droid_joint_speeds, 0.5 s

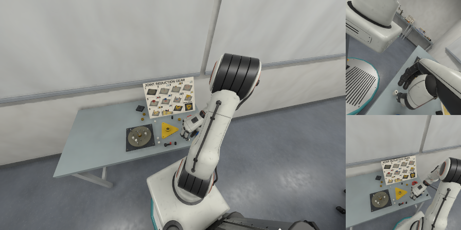R joints 52 24 125 -128 -79 45, 318 -180 60, 1 7 -100, 9 99 7, 19, tips 21 46 177, 34 87 178, 9 87 178, -14 57 94, -31 55 84. Torso joints 542. Camera 8 119 804, 56 -30 -77, -47 -88 0

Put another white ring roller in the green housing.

[0.00, 0.06, 0.01, -0.02, 0.08, -0.05, 0.86, 0.000, 0.000, 0.000, 0.000, 0.000, 0.000, 0.000, 0.000, 0.000, 0.000, 0.000, 0.000, 0.000, 0.000, 0.000, 0.000]
